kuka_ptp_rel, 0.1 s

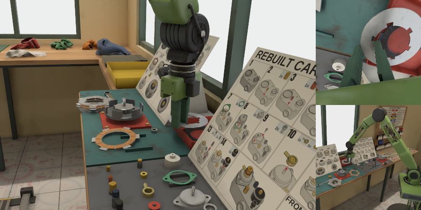R joints 10 37 111 0 31 85, 790 -129 854, 2 0 -100, 100 -8 2, 23. Torso joints 558. Base. Camera 185 -480 1154, 77 54 -33, 58 -81 4

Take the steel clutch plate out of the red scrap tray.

PTP_REL {A1 -1.25, A2 -0.81, A3 2.52, A4 -0.31, A5 -2.07, A6 2.77}
GRIP(0.0)
